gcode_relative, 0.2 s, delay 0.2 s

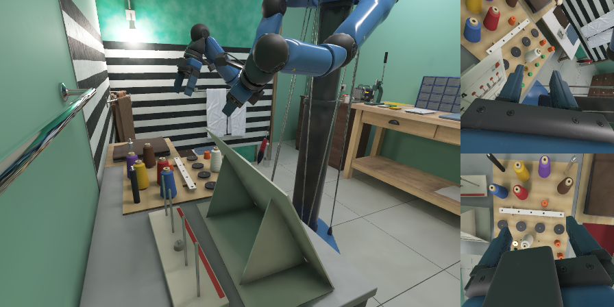R 538 -344 347, 38 -11 -92, -26 -97 1, 94. L 613 -37 332, -35 -71 -61, -87 1 49, 45. Base. Camera 1161 380 443, -74 -57 -36, -61 79 2

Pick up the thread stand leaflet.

M100 (base) 23.1 59.0 -3.8
